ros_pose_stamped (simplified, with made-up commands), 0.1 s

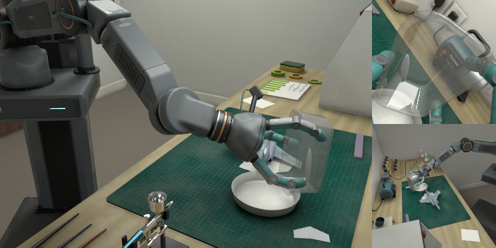R 585 679 115, 14 94 -31, 98 -9 18, 99, tips 0 -66 145, 44 29 147, -45 30 147. Camera 1150 417 438, -91 7 -41, 7 100 0
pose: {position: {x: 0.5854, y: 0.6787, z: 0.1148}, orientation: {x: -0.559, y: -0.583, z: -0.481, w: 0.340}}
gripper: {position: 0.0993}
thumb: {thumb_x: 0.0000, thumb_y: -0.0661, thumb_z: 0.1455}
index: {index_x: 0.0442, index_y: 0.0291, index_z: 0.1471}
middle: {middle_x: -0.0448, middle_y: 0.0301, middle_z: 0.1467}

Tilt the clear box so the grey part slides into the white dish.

pose: {position: {x: 0.5854, y: 0.6710, z: 0.1137}, orientation: {x: -0.535, y: -0.559, z: -0.514, w: 0.370}}
gripper: {position: 0.0843}
thumb: {thumb_x: 0.0000, thumb_y: -0.0505, thumb_z: 0.1469}
index: {index_x: 0.0402, index_y: 0.0161, index_z: 0.1467}
middle: {middle_x: -0.0386, middle_y: 0.0154, middle_z: 0.1458}
